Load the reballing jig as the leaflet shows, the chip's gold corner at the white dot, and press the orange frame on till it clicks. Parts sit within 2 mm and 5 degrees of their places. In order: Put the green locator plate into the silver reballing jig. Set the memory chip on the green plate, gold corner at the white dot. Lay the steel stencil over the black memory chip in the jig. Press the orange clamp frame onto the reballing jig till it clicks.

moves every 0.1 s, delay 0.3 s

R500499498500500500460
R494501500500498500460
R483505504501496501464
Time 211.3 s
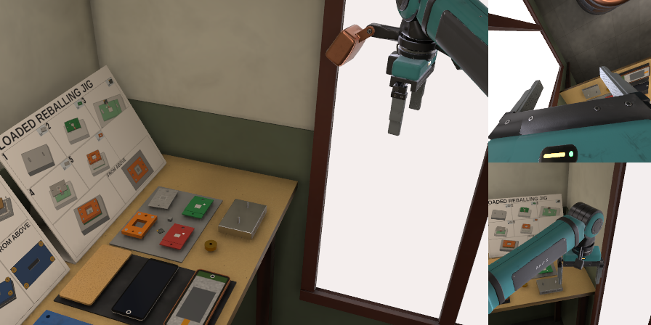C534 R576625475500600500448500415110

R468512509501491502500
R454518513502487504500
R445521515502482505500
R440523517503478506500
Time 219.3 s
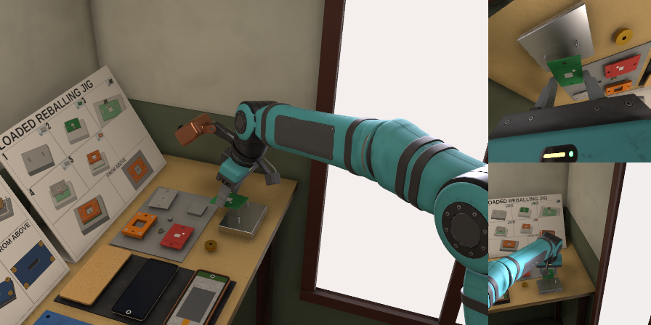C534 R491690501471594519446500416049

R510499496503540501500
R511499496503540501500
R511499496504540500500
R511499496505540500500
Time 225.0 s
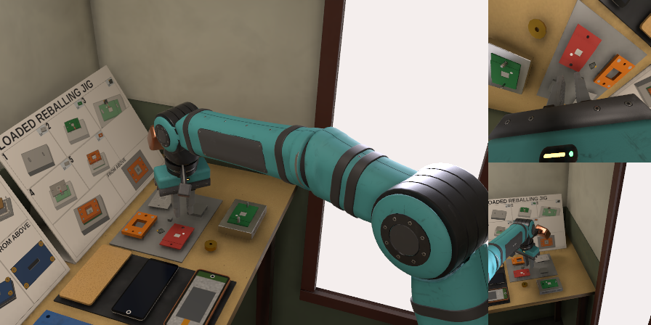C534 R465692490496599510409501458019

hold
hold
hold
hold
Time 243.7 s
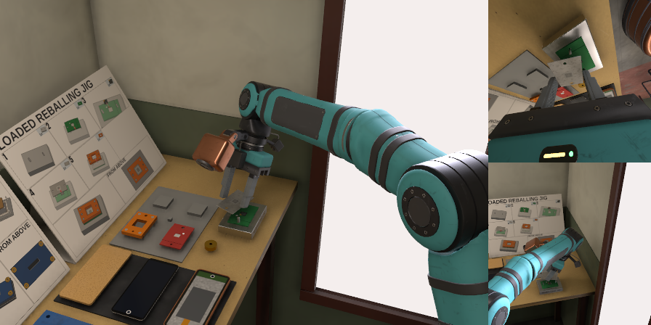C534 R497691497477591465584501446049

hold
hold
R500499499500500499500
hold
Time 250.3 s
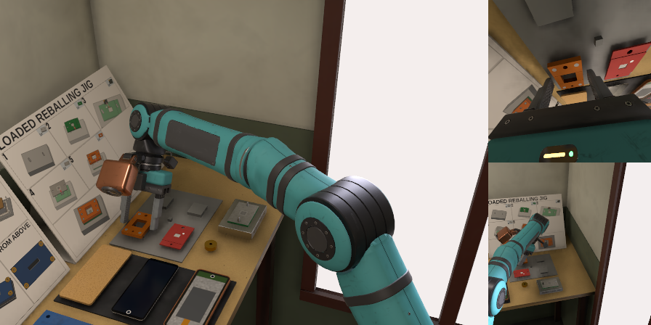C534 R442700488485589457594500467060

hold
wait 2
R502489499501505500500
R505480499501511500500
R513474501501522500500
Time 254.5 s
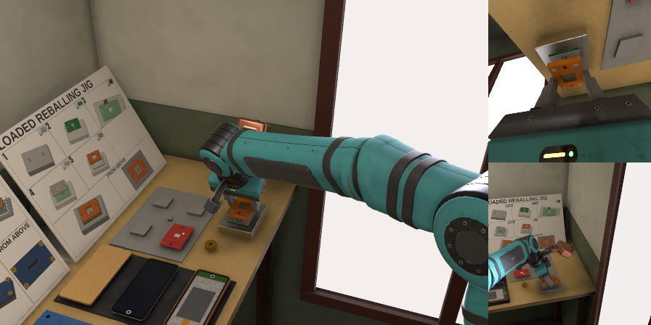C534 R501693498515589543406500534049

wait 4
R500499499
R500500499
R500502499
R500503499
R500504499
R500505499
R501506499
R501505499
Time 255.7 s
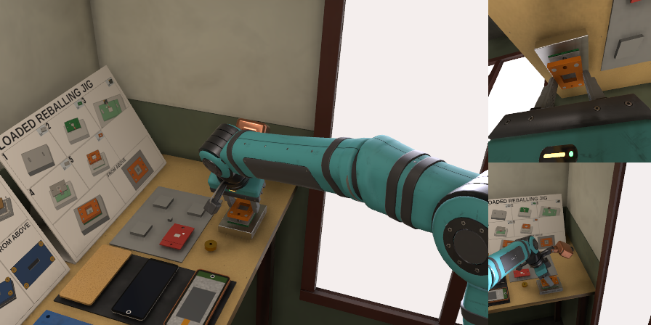C534 R501694498515589543406499534049

R501505499
R501505498
R500507498
R500509498
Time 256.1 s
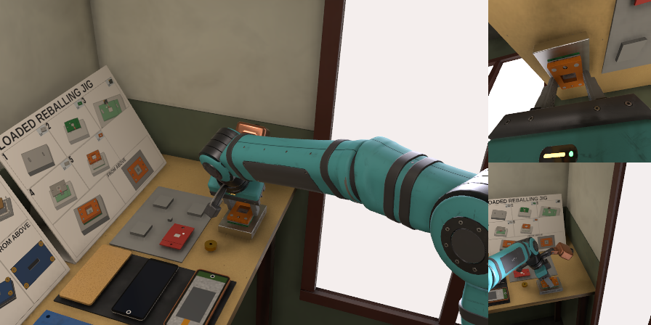C534 R501696498515589543406499533049

R501511499
R501513499
R501514499
hold
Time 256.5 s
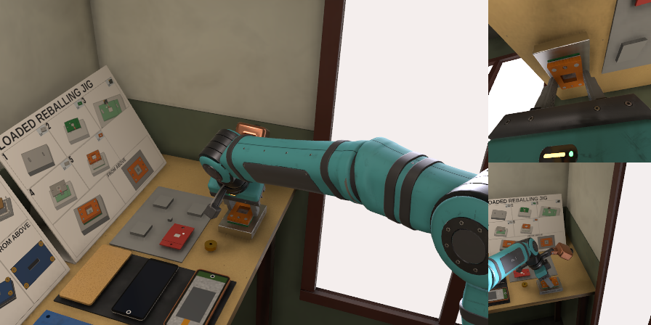C534 R501696498515589544406499533049

R500499499499500500500
hold
hold
hold
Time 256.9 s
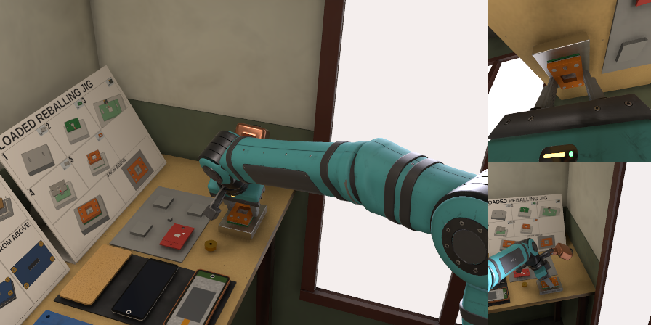C534 R501696498515588545406499533049

hold
hold
R501497498
R501496498
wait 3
R500497498499500500515
hold
hold
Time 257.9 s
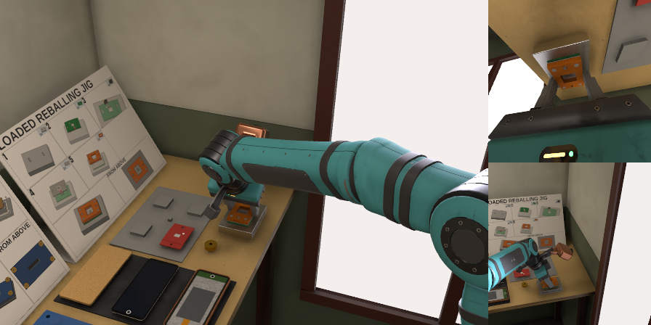C534 R501696498515588544406499534049

hold
R500498499
R501490499
R501479497
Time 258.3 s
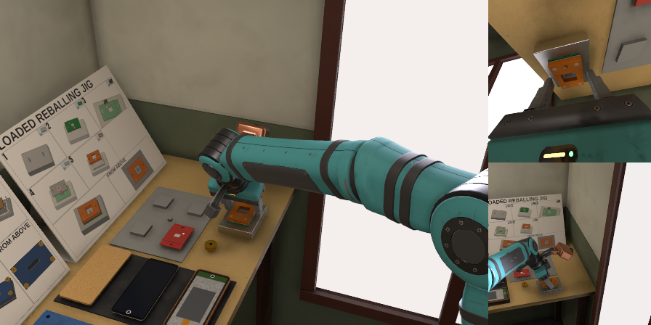C534 R501696498515589544406500534064

R500464492
R499455484
R499454477
R499460472
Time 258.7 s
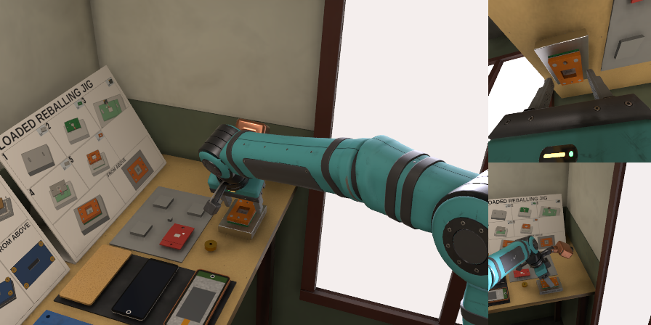C534 R501692498515589543406500534064

R500471475
R499480480
R500489488
R500494494
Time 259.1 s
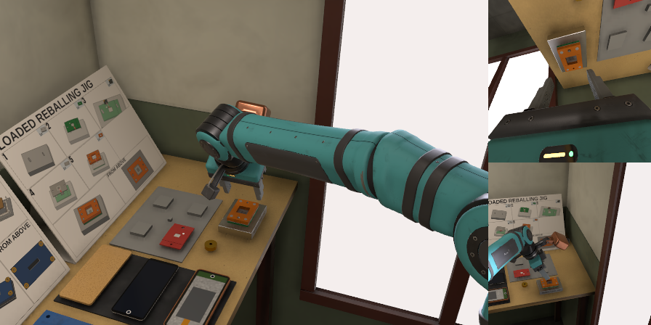C534 R501678491515589544406500534064

hold
hold
hold
hold
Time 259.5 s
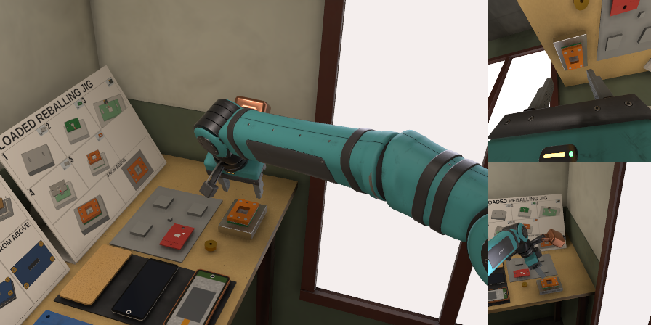C534 R501675487515589543406500534064

hold
hold
hold
hold
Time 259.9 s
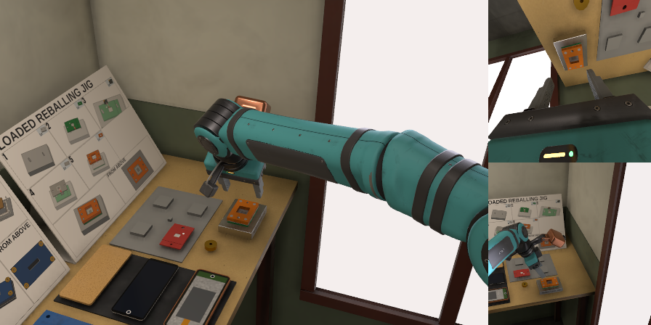C534 R501675487515589543406500534064

hold
hold
hold
hold
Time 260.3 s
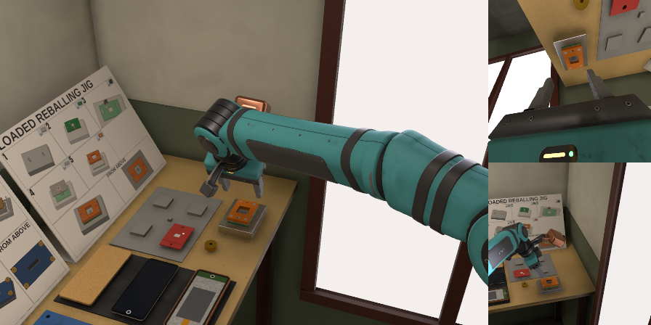C534 R501675487515589543406500534064

done
